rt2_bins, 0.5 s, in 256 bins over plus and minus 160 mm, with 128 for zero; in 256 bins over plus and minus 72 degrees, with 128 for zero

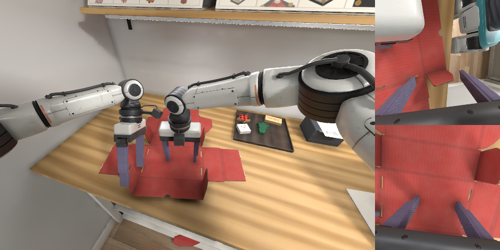R 494 23 15, 0 0 -100, -6 -100 0, 92. L 411 177 56, -53 3 -85, -85 4 53, 112. Base. Head 0 42. Camera 152 0 491, 74 0 -67, 0 -100 0

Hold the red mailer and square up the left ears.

0 128 128 128 128 128 128 72 146 129 137 125 78 128 0 128 128 128 128 128
